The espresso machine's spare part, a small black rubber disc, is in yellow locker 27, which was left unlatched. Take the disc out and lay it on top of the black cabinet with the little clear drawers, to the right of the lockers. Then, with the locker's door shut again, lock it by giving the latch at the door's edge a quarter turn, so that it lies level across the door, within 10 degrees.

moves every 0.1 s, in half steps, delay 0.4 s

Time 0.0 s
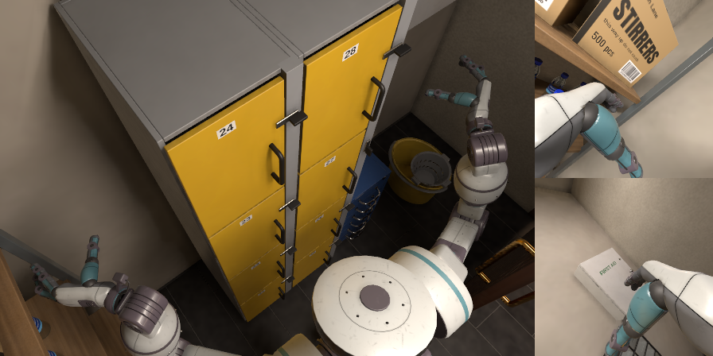C562 R624740460438515577574478564119t521486652i530630654m506630655e664850392 L371740327449519584586502551119t521513652i530370654m506370654e414844279

hold
L503512505501504504500
R500500500 L509530511499510510500
L517554519501518519500
L526568524502522523500
L529572523504522524500e582606444
L529560516504520522500
L520540510504514516500
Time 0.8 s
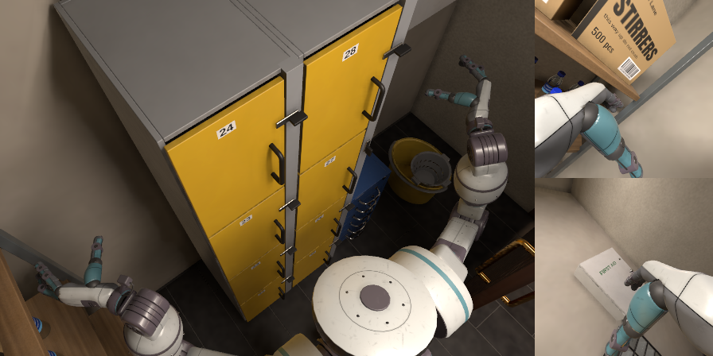C562 R624740460438515577574478564119t521486652i530630654m506630655e664850392 L373745329454516587589508546119t521513652i530370654m506370654e419853276

L509520505
hold
hold
hold
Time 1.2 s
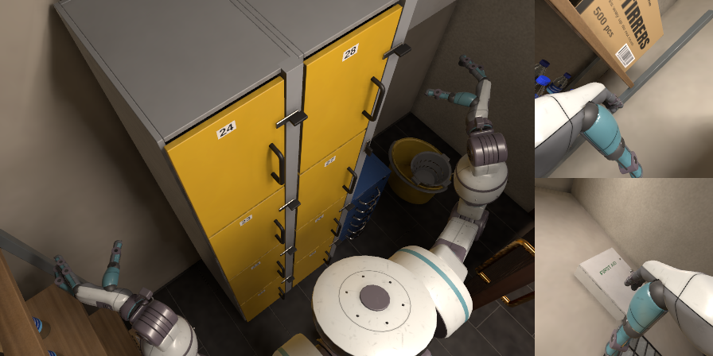C562 R624740460438515577574478564119t521486652i530630654m506630655e664850391 L378756333464509593592520534119t521514652i530370654m506370654e431868268

R500502500
L500502500
Re492502491 Le515498492
Re486502484 L500504500e527494487
R500500500e479502478 L500502500e537492486
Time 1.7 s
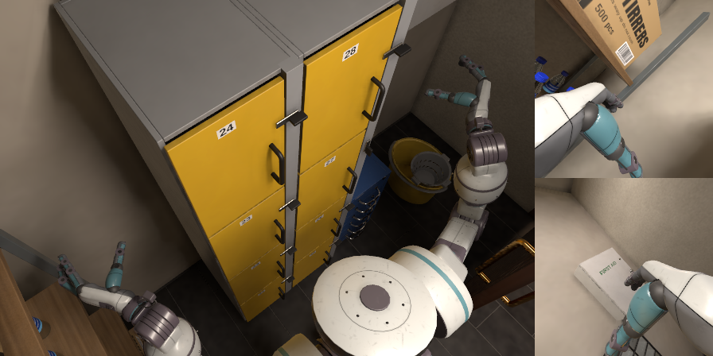C562 R624740460438515577574478564119t521486652i530630654m506630655e664850391 L379758334465508593592521533119t521514652i530370654m506370654e435872266

R500506500e477506473 Le544494485
Re473504470 L499504502e548488485
Re471502465 L499504502498500499500e553486482
Re467500462 Le557482481
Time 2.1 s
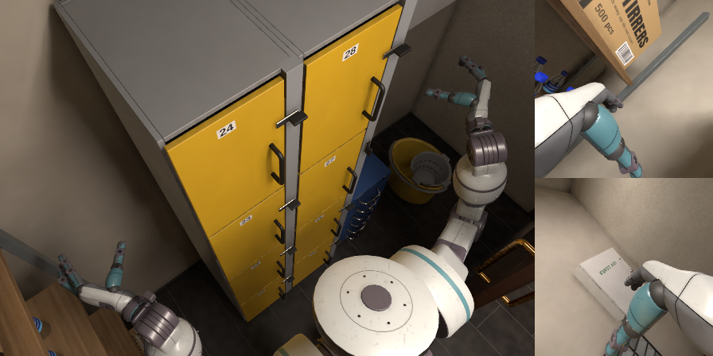C562 R624739460438514577574478564119t521486652i530630654m506630655e662850390 L379757334465508593592521533119t521514652i530370654m506370654e437871265

Re466498457 L500504500e560480480
Re466498457 Le562480478
Re467496455 Le558478479
R498502499e468494458 Le555476482
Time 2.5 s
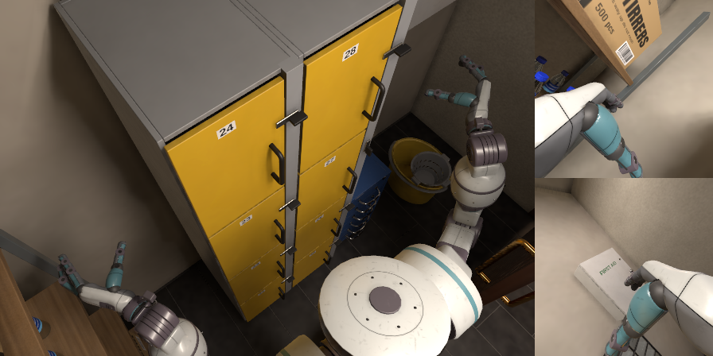C562 R624740460438514577574478564119t521486652i530630654m506630655e656851382 L379758334465509593592521533119t521514652i530370654m506370654e450868261

R498500499e471492463 L500502500e548476485
R500498500e476492468 Le541478487
Re480492474 L500500500e532482490
R502500501e487494482 L500498500e523486494
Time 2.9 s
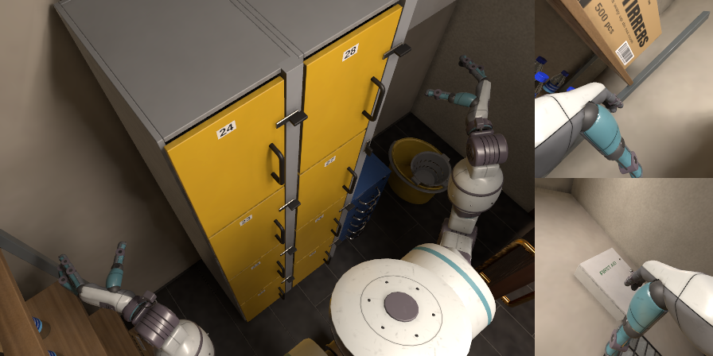C562 R624740460438514577574478564119t521486652i530630654m506630655e649850373 L379758334465509593592521533119t521514652i530370654m506370654e461863258

R502498501e491494489 L500496500e514490496
L500498500500500500500
hold
hold
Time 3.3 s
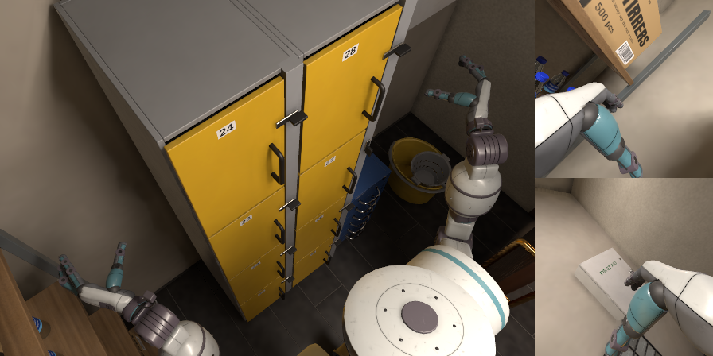C562 R624740460438514577574478564119t521486652i530630654m506630655e645849367 L379758334465509593592521533119t521514652i530370654m506370654e468859256

R501496498
hold
hold
Ri499500500m500494500
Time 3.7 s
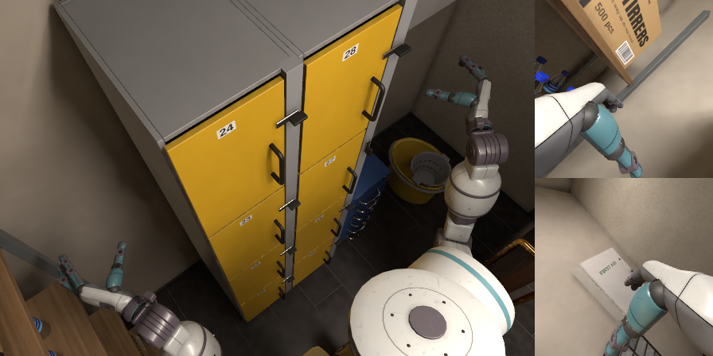C562 R624740460438515577574478564119t521486652i530630654m506630655e644849366 L379758334465509593592521533119t521514652i530370654m506370654e470859255

Ri496500500m500465495
Ri494500499m501435470
Ri493500499m502438449
Rm503464448
Rm502489469
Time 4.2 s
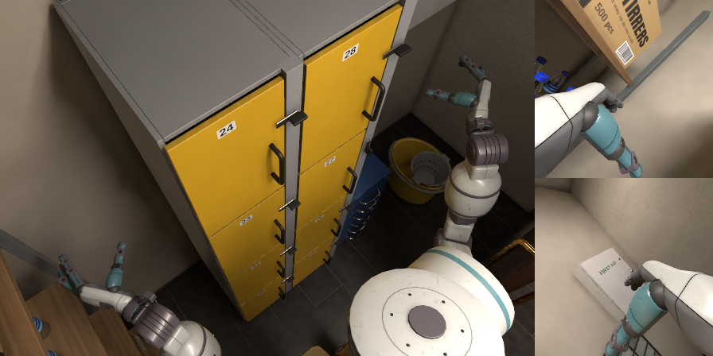C562 R624740460438515577574478564119t521486652i530630654m506629654e644849366 L379758334465509593592521533119t521514652i530370654m506370654e469859255

hold
Rm500499496
hold
hold
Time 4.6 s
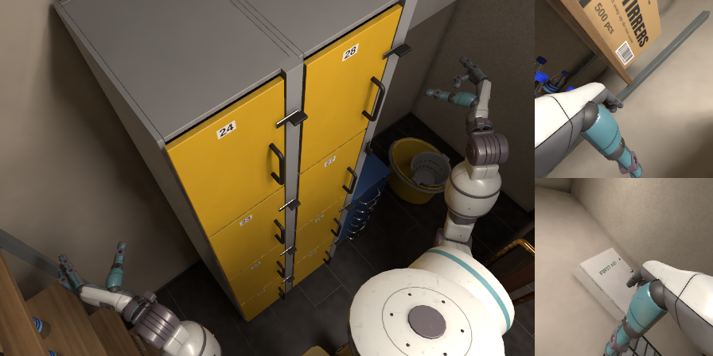C562 R624740460438515577574478564086t521486652i522629653m508557606e644849367 L379758334465509593592521533119t521514652i530370654m506370654e469859255

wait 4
L513518499495498505500t500499500i500501500m500501500
L526538497487494511500t500496501i500504501m500504500
L543564496479492517500t500493501i500507501m500508500
L554578494473490521500t500491501i500509501m500510500e576534436
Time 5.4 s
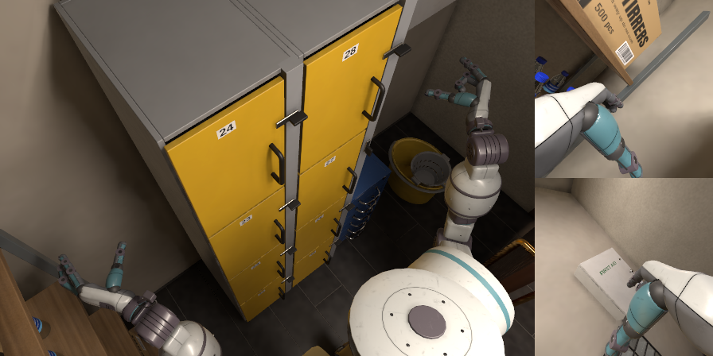C562 R624740460438515577574478564085t521486652i522629653m508554593e644849367 L379758334465509593592521533119t521514652i530370654m506370654e469859255

L560590494470490525500t500490500i500510500m500511500e591534428
L558590492468490524500t500489500i500510500m500511500e582524409
L559590490468490524500t500489500i500510500m500511500e575514397
L560592488468490524500t500489500i500510500m500511500e578508400
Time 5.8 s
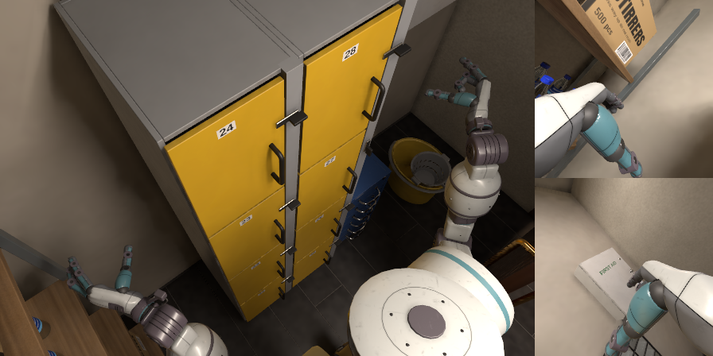C562 R624740460438515577574478564085t521486652i522629653m508554593e644849367 L383765333461514591589530534114t522509653i530375655m506374654e476862250

L562596486468492524500t500489500i500511500m500511500e577502397
L564590487470494525500t500489500i500510500m500511500e580496402
L565590483470496527500t500490500i500510500m500510500e573486398
L568588482470498527500t500491500i500510500m500510500e566478398
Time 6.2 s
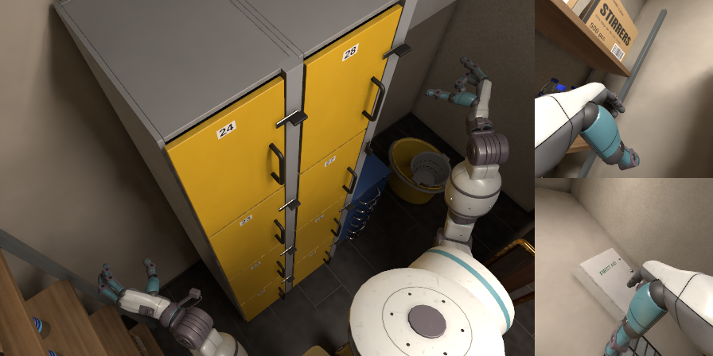C562 R624740460438515577574478564085t521486652i522629653m508554593e644848367 L395783331450526583580552531087t522496653i530388655m506388654e494867233

L570586480468500526500t500491500i500505500m500505500e565472402
L574580481468502524500t500498500i500505500m500505500e561468409
L578576483468504524500t500498500e558464414
L581572486466506524500i500503500m500501500e555464422
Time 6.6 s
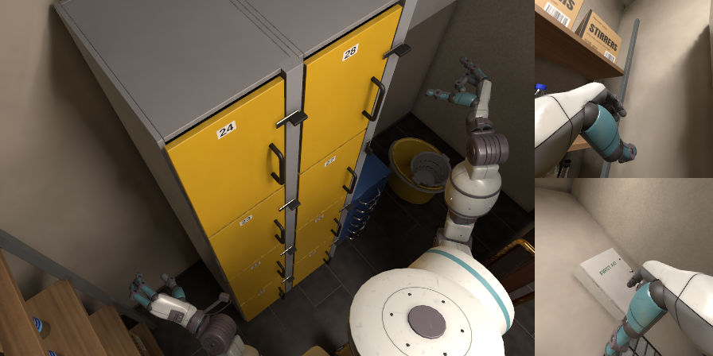C562 R624740460438515577574478564085t521486652i522629653m508554593e644849367 L408802328440534573567571522060t522482653i530402655m506402655e511867214

L582564488465506521500t500491498i500507498m500503499e549464431
L584562490465506519500t500498500i500501500m500501500e530460430
L585558493465506519500e521460433
L585554493465504519500i500497501e526464445
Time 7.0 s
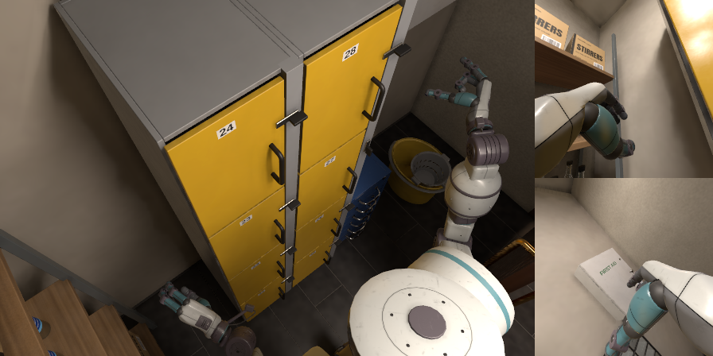C562 R624740460438515577574478564085t521486652i522629653m508554593e644849367 L423819324434538565553585504046t522476653i530409655m506410654e525861196

L586550497463504519500m500499500e533470457
L585546499463506519500
L584542505463508519500
L585542508465508519500
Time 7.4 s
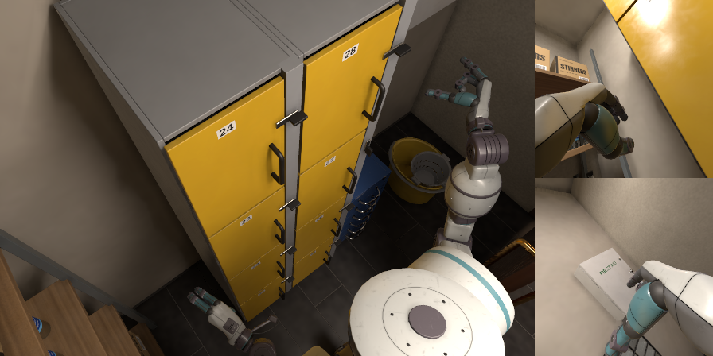C562 R624740460438515577574478564085t521486652i522629653m508554593e644849367 L442833322429544556538590478042t522473653i530411655m506411654e536852180

L585536514465508519500
L586532518465510519500
L587526525465514519500e516492494
L585522528467516520500e488498492
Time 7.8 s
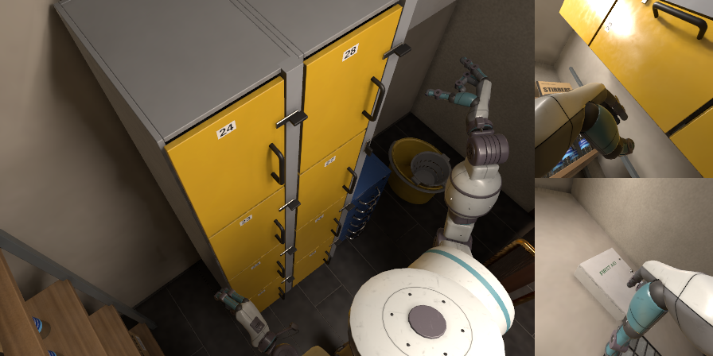C562 R624740460438515577574478564085t521486652i522629653m508554593e644849367 L460842322425547546525585454043t522474653i530411655m506410654e543846174

L584516534470518518500e474506497
L585514539470522518500e483510510
L585506545472524519500e489516518
L585500551474524520500e482524526
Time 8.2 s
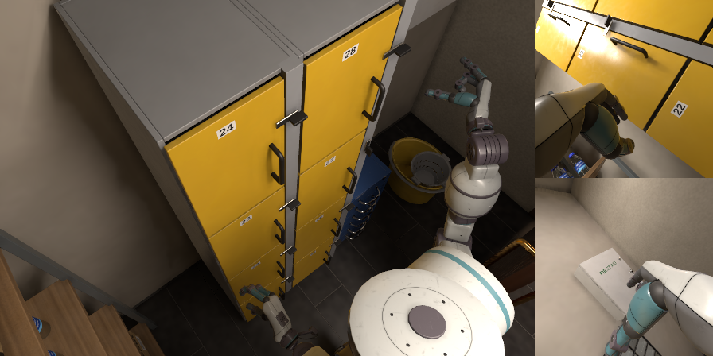C562 R624740460438515577574478564085t521486652i522629653m508554593e644849367 L475848325422547540512575435043t522474653i530411655m506410654e548845174

L584492557476526518500e463532535
L583488559476530518500e444538544
L581486560477532516500e420546556
L580482564479534517500e407552571
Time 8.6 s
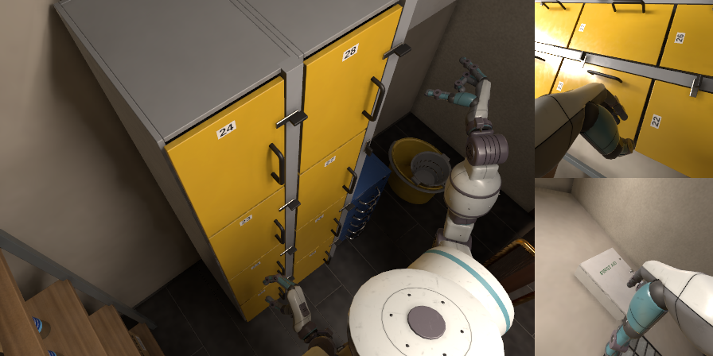C562 R624740460438515577574478564085t521486652i522629653m508554593e644849367 L495851334420544542490558419043t522474653i530411655m506410654e544848177

L578474568483534516500e400554588
L578472568483536516500
L578468568484536514500
L574462569485538515500
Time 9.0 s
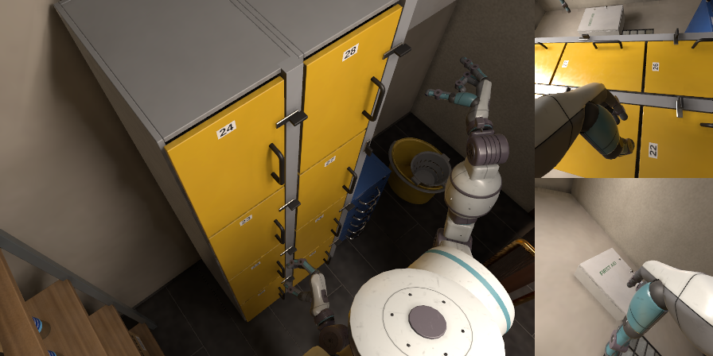C562 R624740460438515577574478564085t521486652i522629653m508554593e644849367 L512848346424541549467541415043t522474653i530411655m506410654e532856187

L572458568488538513500
L570456568488540511500
L571454566488540511500
L567450563490540512500
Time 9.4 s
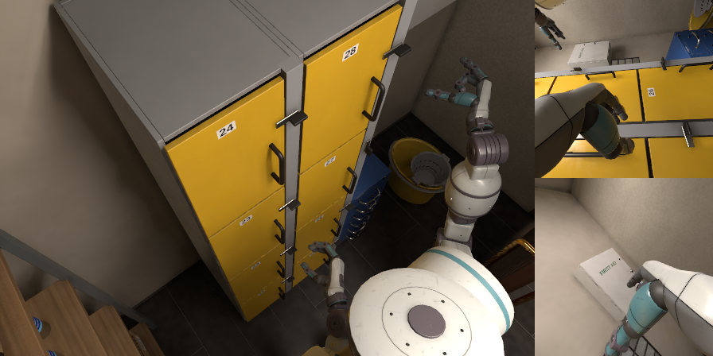C562 R624740460438515577574478564085t521486652i522629653m508554593e644849367 L526843358431539560446527420043t522474653i530411655m506410654e519864203

L566448560491542510500
L563446557491542508500
L559442554491542508500
L554442551492540506500
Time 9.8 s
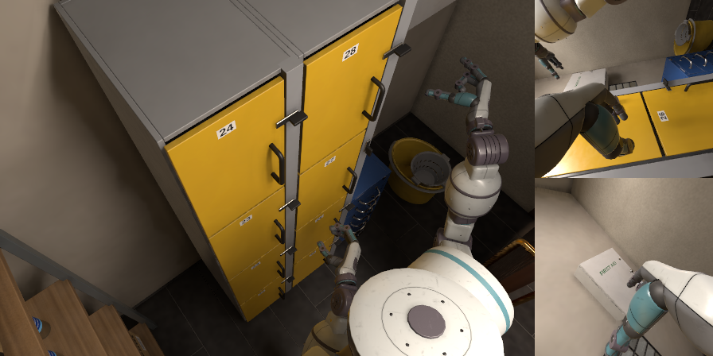C562 R624740460438515577574478564085t521486652i522629653m508554593e644849367 L541835372444538574425515435043t522474653i530411655m506410654e504869230

L546444544493538504500
L538452536495532505500
L526462524495526503500
L518472516498518501500
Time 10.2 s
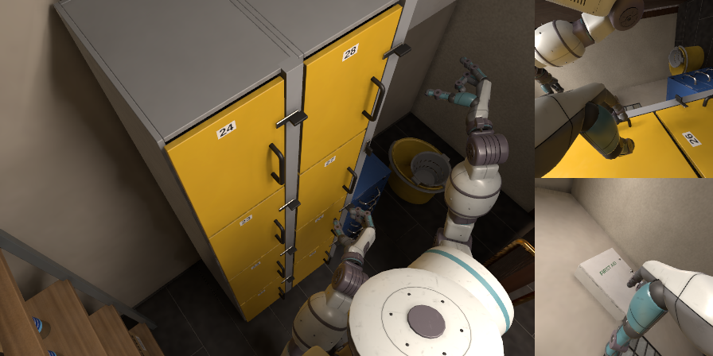C562 R624740460438515577574478564085t521486652i522629653m508554593e644849367 L555824384463539585409506458043t522474653i530411655m506410654e491866260

L508484509498510501500
hold
hold
hold
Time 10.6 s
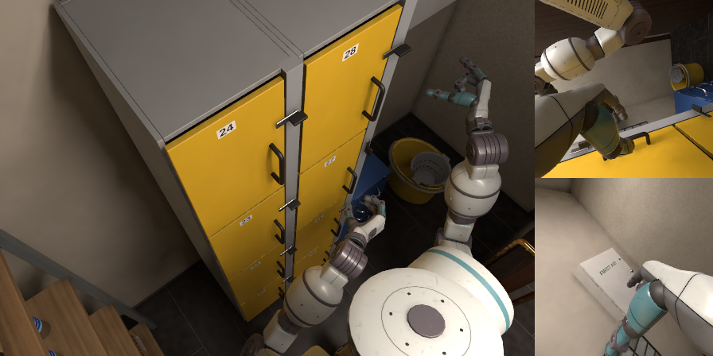C562 R624740460438515577574478564085t521486652i522629653m508554593e644849367 L564815391481541589402501479043t522474653i530411655m506410654e482858282

hold
hold
hold
hold
hold
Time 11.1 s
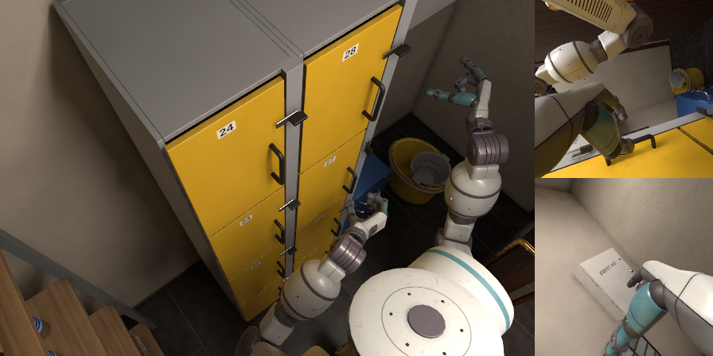C562 R624740460438515577574478564085t521486652i522629653m508554593e644849367 L565813393485542590401500483043t522474653i530411655m506410654e480856286

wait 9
Ri500497501 L501500504t500499500i500502500
Rt500504501i500489502 L495500524t500496500i500505500m500504500
Rt500507502i500486502 L489502545t500495500i500506500m500505500
Rt500509501i500487501 L484506562501502498500t500495500i500506500m500505500
Rt500510500i500489500 L485510567t500496500i500506500m500505500
Rt500511500i500490500 L487514559t500496500i500506500m500505500
Rt500510500i500489495 L491514545t499496500i500506500m500505500
Rt500510500i501490490 L495514532t499496500i500506500m500505500
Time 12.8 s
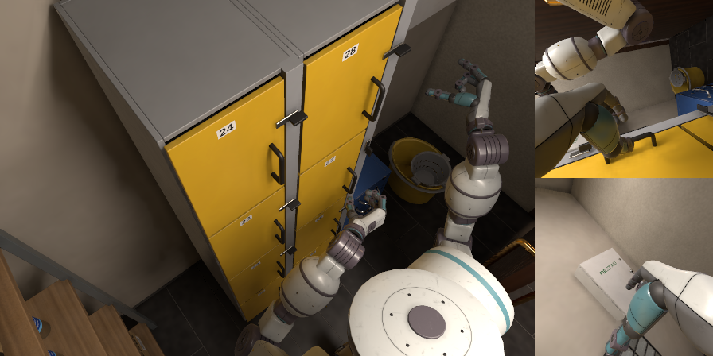C562 R624740460438515577574478564076t522490653i522619655m508554593e644849367 L565813397484542590401500483036t522471653i530415655m506413654e479854289

Rt500509499i500496494 L496510522t500495500i500507500m500505500
Rt500510493i500499495 L499506512t500495500i500507500m500505500
Rt501508494i500498499 Lt500495500i500507499m500505500
Rt500510501i502488496m500500497 L500500500t500495500i500507499m500505500
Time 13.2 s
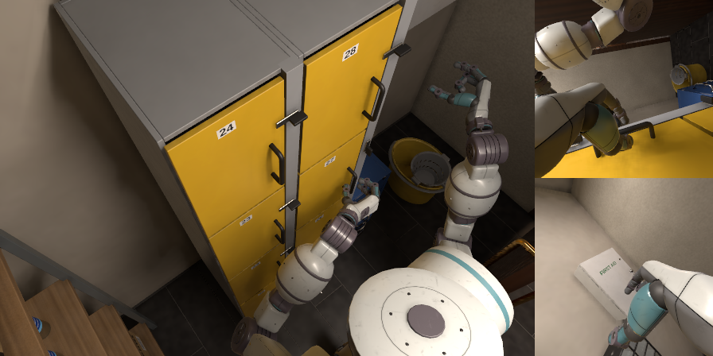C562 R624740460438515577574478564053t522504653i522602652m508554593e644849367 L562816410486542590401500484023t521465653i530423655m506420654e476851294

Rt499497502i500500499m500501500 Lt500495500m500505500
Rt500500495m500500501 Lt500495500m500505500
R500498500t500505495i500499500m500500501 Lt500495500m500505500
R499490498500496506500t501515495i502489498m500500496 Lt500500499i500499500m500505500
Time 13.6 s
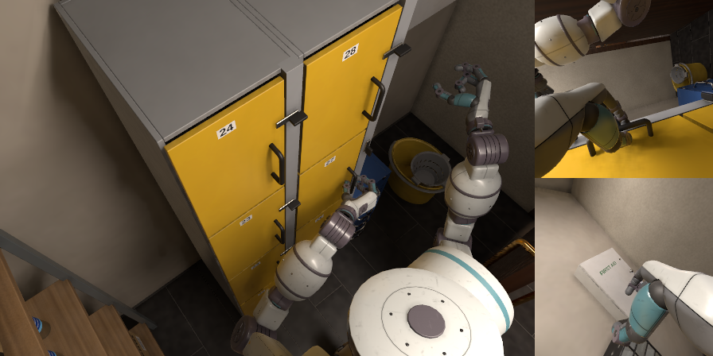C562 R624740460438515577574478564038t522517648i522597645m508554593e644849367 L562817412486542590401501484009t521459653i530432655m506426654e476851294

R495482495502492515500t500499497i500502501m500500501 Lt501493498i500504499m500501499
R493472490503488526500i499507501m500500502 Lt502480493i500513495m500504497
R488464484503482532500 Lt504469487i499521491m500507495
R483460479503476532500 Lt504467485i499521489m500508495
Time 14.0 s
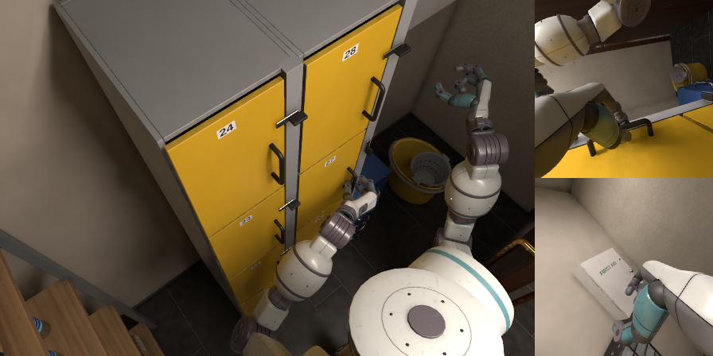C562 R624740460438515577574478564036t522519646i523596644m508554593e644849367 L561817412486542590401500484002t521456654i530435655m506432655e476851294

R477464477504472528500 Lt504469486i498522489m500505497
R473472471506468523500 Lt504471487
R468478468507466519500 Lm501502500
R461488462509462511500 L507496491
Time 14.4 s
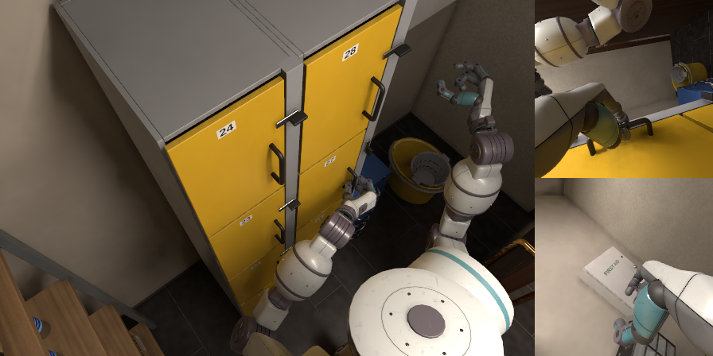C562 R622734458430503571571489570036t522519643i523597645m508554593e639848371 L561817412486542590401501484000t522452652i531436654m506437652e476851294

R456496458512462503500 L508496486
R455506454515462498500 L511494474498506501500
R453512451518462495500 L515492461498510501500
R454518450521464491500 L517492449496516501500t504471487i499521490
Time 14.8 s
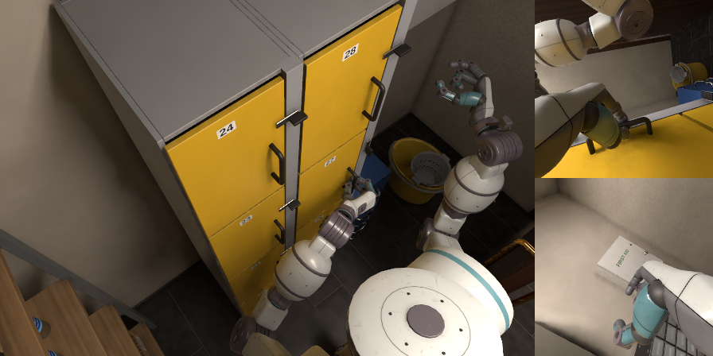C562 R615727451417488555555497583038t522518643i522598645m508554593e633847375 L561817412486542590401501484000t521450652i530436654m506441650e476851294

R452526449522466488500 L514498442494522500500m500503498e462484489
R452532449523468486500 L510498428490530499500i499522490e444476486
R453536447525470484500 L509496417487534501500m500504498e432468485
R455540448527472485500 L501496409489536501500e424462483
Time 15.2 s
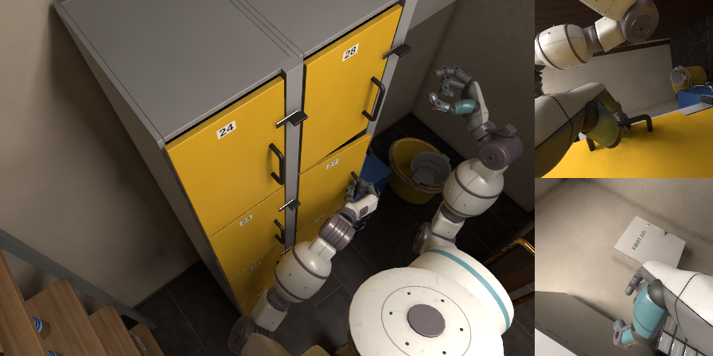C562 R606727441406483530532489594038t522518643i522598645m508554593e631851371 L563817408489542590401500487000t521448651i530437654m507440651e474850293

R453540445530472483500e480520469 L493496409489536501500e421458480
R453546447528474483500e477520471 L484496410487536501500i499523489e420454475
R453546447530474483500e477516471 L477496412487536502500
R450550448530476483500e477516471 L468496414489536503500
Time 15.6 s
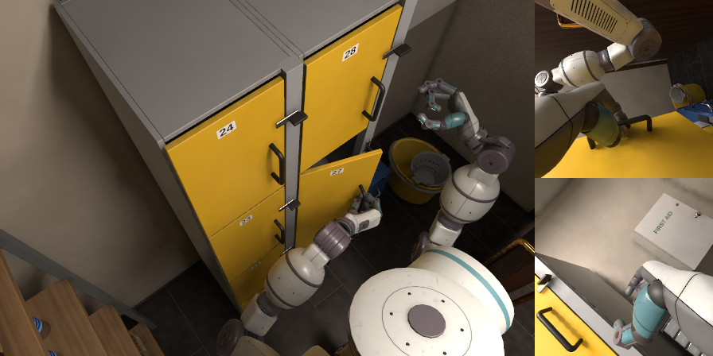C562 R595734428401490504507469595038t522518643i522598645m508554593e628856362 L567817392508548587400500509000t521447651i529436654m507439651e460844289

R448552448532476482500e479516471 L459496416488536505500
R446554447532476482500e479514473 L450494419488536505500
R446556447532476482500e480512474 L444494426488536507500
R441558450530478482500e482512474 L436494432488534507500
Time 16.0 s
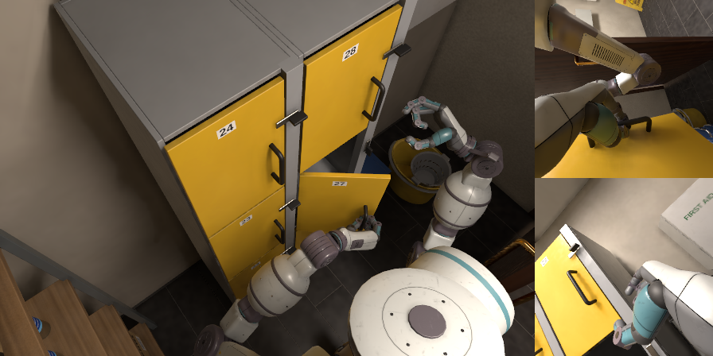C562 R586743416401501486487450586038t522518643i522598645m508554593e623860355 L565817373528554579406500534000t521448651i531437654m507439650e445835282

R437560451531478480500e484510475 L433494437490534507500m500504500
R433560452531478480500e488508478 L434494448492530506500
R430562453529478477500e522506475 L439494460492526506500
R425566456528478475500e550502477 L449494473492520506500
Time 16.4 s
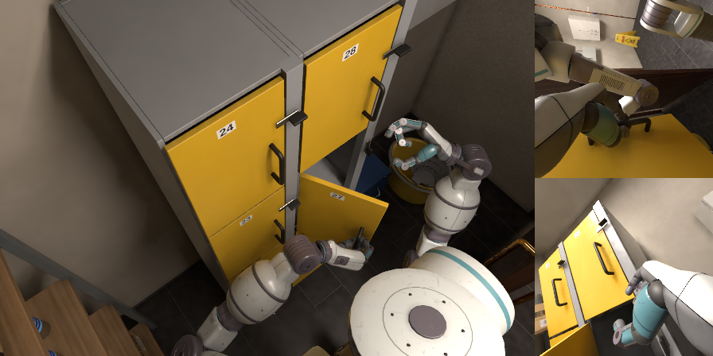C562 R577753406405515474471437572038t522518643i522598645m508554593e619863351 L558817357543560567416500554000t521448651i531436654m507439650e435828276

R425564458526480474500e543498487 L461494483494516507500
R431556466521484477500 L474494490496510505500
R439546472516486480500 L479494494497506503500
R452534480513490483500
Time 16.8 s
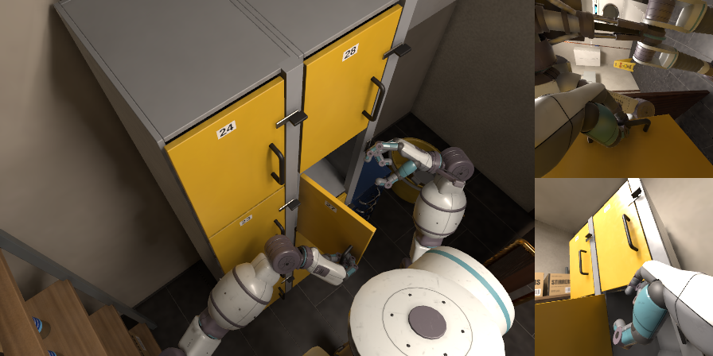C562 R564766396412533466453429552038t522518643i522598645m508554593e617865345 L547817345554565554430500571000t521448651i531436655m507440650e426820268

R466524488508494486500
R485512496 L497496503499500504500
Lt505471486i498524488m500502500
hold
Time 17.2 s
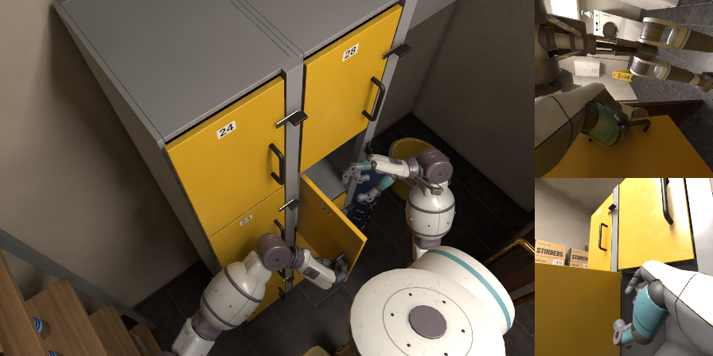C562 R550778387424553462435431532038t522518643i522598645m508554593e623864345 L541817341558567547437501577000t521448651i531436655m507440650e423817265

R498502499
hold
hold
R490514506502502492500 L499496504
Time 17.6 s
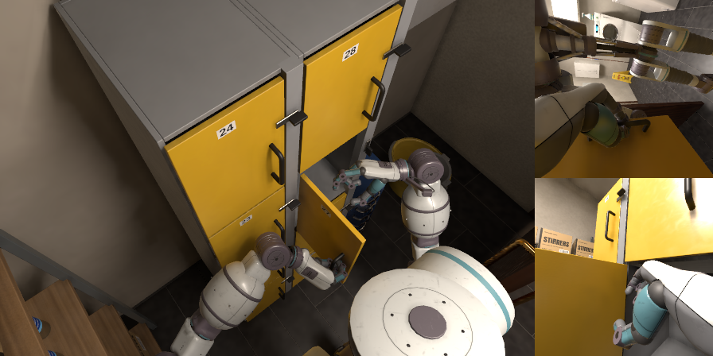C562 R547780386427557462432433529038t522518643i522598645m508554593e624863346 L541817341557568546437500578000t521448651i530436655m507441650e423817265

R478530510504506485500e508496509
R463550519507510475500e512496510
R453564528509516469500 Li499525488m500501501
R450568538511520468500
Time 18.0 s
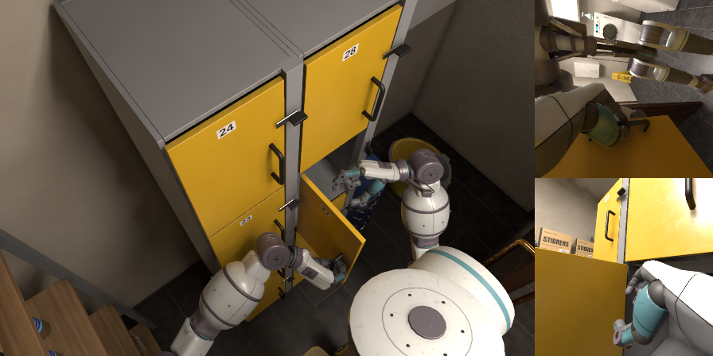C562 R547781386427557462432433530038t522518643i522598645m508554593e624864345 L541817341557568546437500578000t521447651i529436655m506440650e423817266

R452568545513524470500
R457566550516528473500e501500502
R459564555517530476500e494502498
R463560558517530478500e490502497 L497496503
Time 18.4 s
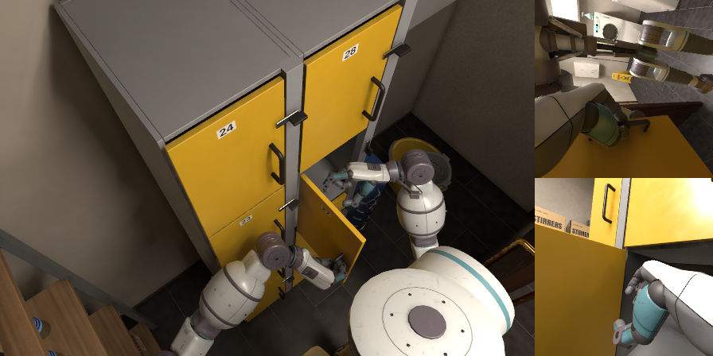C562 R539792390437572471423445532038t522518643i522598645m508554593e628862348 L541817341557568546437500578000t521447651i530436655m506441650e423817266

R467556564517530478500e490502499
R473554565518532480500e487504496
R477552566518534480500e485506494
R483550566518534480500e483506493
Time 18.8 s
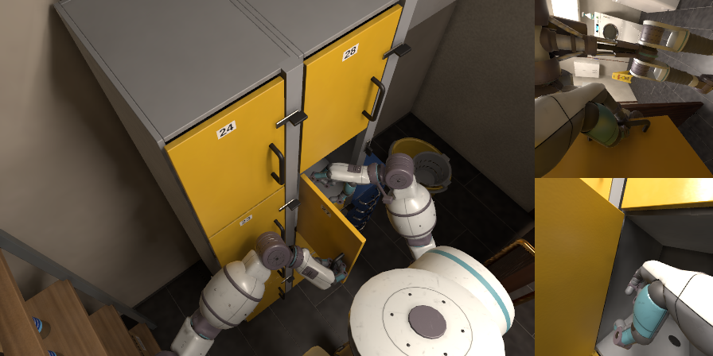C562 R531804400446583486420455541038t522518643i522598645m508554593e628862349 L541817341557568546437501577000t521447651i531436655m507441650e423817266

R487544567519532483500e481504495
R491544568518532482500
R495542567516534482500
R502538567516534480500
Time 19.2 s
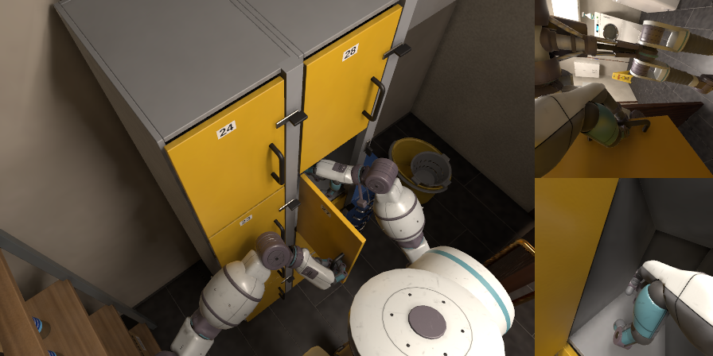C562 R525817415460591509425462554038t522518643i522598645m508554593e624862349 L541817341557568546437501577000t521447651i531436655m507441650e423816266

R507540564514534479500
R509536563514534479500
R510534561512534479500
R512532560508534477500 Li498526487m500500502
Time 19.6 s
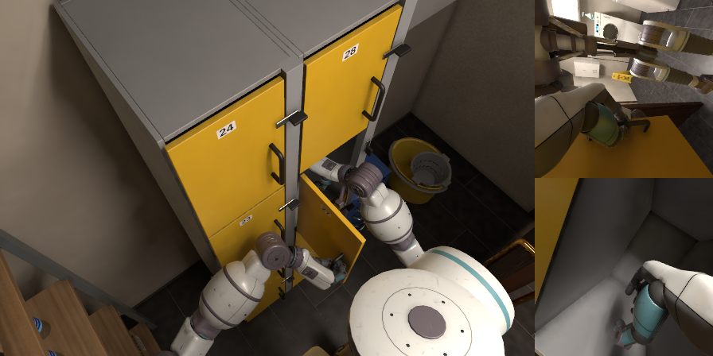C562 R524826429476594526434465566038t522518643i522598645m508554593e619863349 L541817341557568546437501577000t521447651i531436655m507441650e423817266

R513532558507534477500
R513530558505534476500
R509530555502534478500
R505528555498534479500
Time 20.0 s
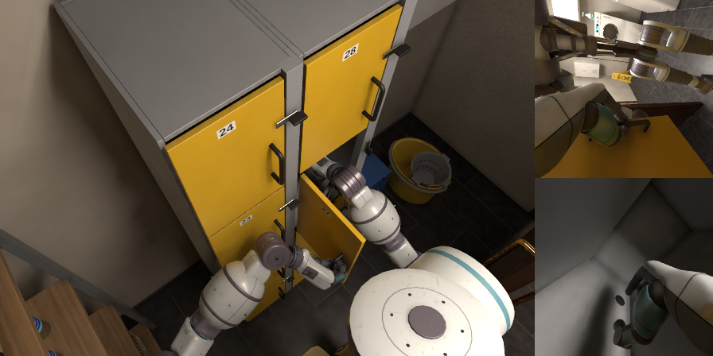C562 R527833441494593536444467576038t522518643i522598645m508554593e615863349 L541817341557568546437501577000t521447651i531436655m507441650e423817266

R499526556495534480500
R486522563491534481500e432470558
R473522565485534485500e438454578
R461516566484530491500e431448580 Lm500499502
